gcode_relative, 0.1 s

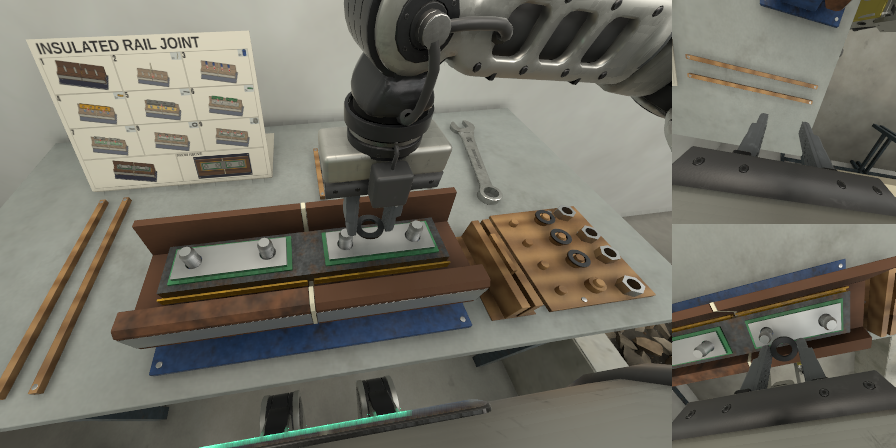R 302 -80 190, -1 -1 -100, 0 -100 1, 36. L 302 440 231, -1 0 -100, -100 0 1, 44. Base. Head -8 53. Camera 114 -10 443, 60 -8 -79, -14 -99 0

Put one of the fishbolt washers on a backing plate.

T1 G91 G1 X0.4 Y23.6 Z0.0 A0.0 B0.0 C0.0 S0.2
